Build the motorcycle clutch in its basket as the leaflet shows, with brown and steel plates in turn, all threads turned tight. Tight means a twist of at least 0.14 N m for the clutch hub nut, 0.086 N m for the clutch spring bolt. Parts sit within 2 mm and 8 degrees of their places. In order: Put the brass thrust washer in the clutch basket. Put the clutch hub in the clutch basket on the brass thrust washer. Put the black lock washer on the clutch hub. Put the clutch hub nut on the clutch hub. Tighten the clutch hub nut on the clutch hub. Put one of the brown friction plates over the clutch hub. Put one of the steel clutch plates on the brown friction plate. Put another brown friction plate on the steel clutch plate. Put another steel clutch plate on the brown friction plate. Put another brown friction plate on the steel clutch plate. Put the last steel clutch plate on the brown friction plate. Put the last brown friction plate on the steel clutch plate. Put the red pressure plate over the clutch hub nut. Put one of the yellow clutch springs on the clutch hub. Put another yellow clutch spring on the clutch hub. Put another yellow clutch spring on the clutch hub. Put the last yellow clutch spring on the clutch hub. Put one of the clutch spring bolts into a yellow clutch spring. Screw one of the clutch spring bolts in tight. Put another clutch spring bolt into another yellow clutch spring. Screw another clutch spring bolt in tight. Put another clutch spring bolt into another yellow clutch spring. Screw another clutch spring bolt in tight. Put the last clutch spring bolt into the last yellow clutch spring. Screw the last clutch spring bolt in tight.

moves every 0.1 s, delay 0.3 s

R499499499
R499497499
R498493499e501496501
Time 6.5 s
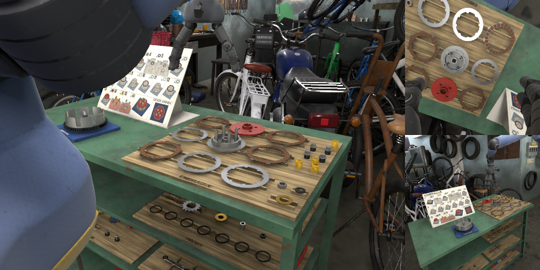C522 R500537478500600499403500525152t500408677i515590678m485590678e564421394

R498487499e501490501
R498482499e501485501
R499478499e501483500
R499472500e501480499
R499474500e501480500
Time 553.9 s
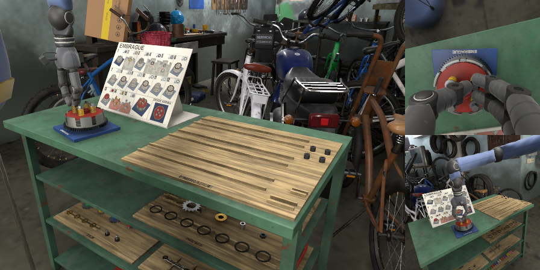C522 R390572511500600500443499582000t500488676i515508677m485509677e483469460

R498502498500546500500e498502500
R498502498500528500500
R499502498
hold
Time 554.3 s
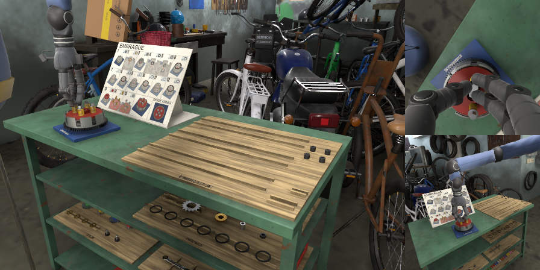C522 R389572510500600500511500599000t500488676i515508677m485509677e482469460

hold
Rt500504498i500497499m500496499
Rt500501500i500499500m500499500e498497501
Rt500499500i500501500m500501500
Rt500498500i500502500m500503500
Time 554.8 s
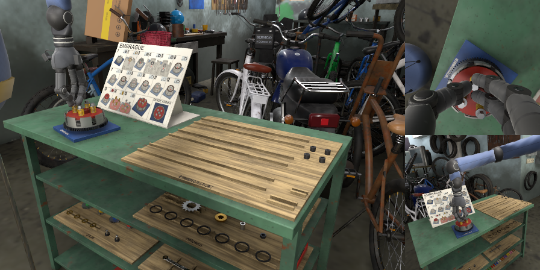C522 R389572510500600501527500596000t500488676i515508677m485509677e482469460

Rt500496500i500504500m500504500e498498501
Rt500495500i500506500m500506500
Rt500494500i500512501m500510501
Ri500514502m500510502
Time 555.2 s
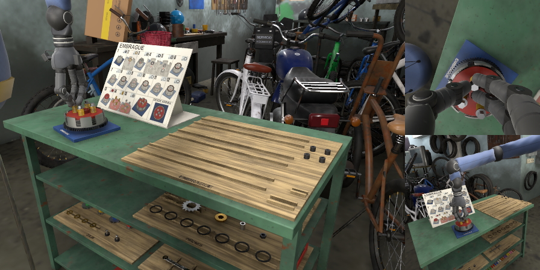C522 R389572510500600500527500596001t500486676i515508677m485510677e482468460

Ri500513502
Rt500499501i500503501m500502501
R499497499i500498500m500499500
R499495499
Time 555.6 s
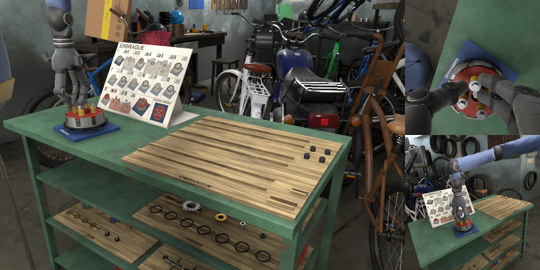C522 R389572510500600500527500596017t500480676i515520678m485520678e482467460

R499494499500496500500
R499494499500480499500
R500495499500464499500
R500497500500454500500
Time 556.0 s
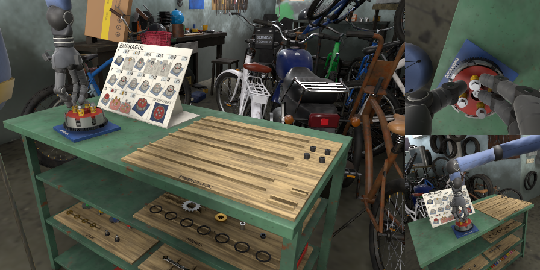C522 R389571510500600500526500596018t500479677i515520678m485520678e482466460

R501498500500450500500
R501499500500449500500e497482503
R501499500500449499500
R500498501500450499500
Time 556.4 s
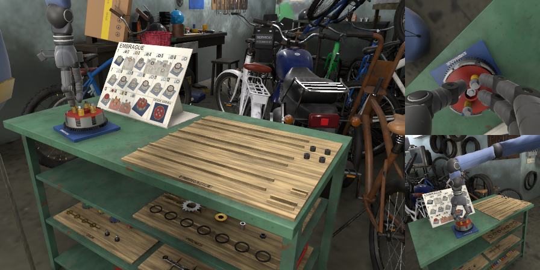C522 R390570510500600500474500597018t500479677i515520678m485520678e482462461

R499498501500450500500
R500499501500450500500
R500499501500449500500
R499498501500449499500e492480503
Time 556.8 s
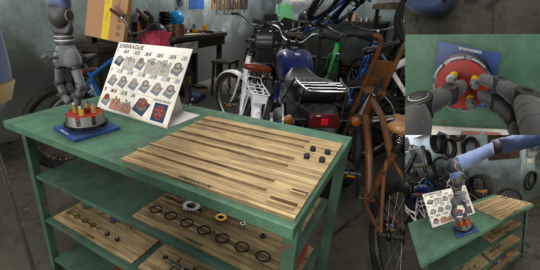C522 R390570511500600500416500554018t500479677i515520678m485520678e481455462

R498498501500449499500
R497498501500448500500e491478502
R498499500500447500500
R499498501500447500500
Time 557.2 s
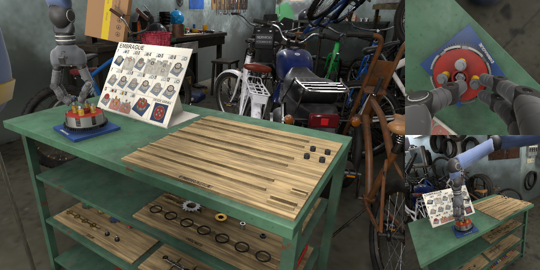C522 R390570511500600500401500483018t500479677i515520678m485520678e479448462

R498500500500447499500
R497498501500447500500e487477500
R497498500500447500500
R498498499500447500500
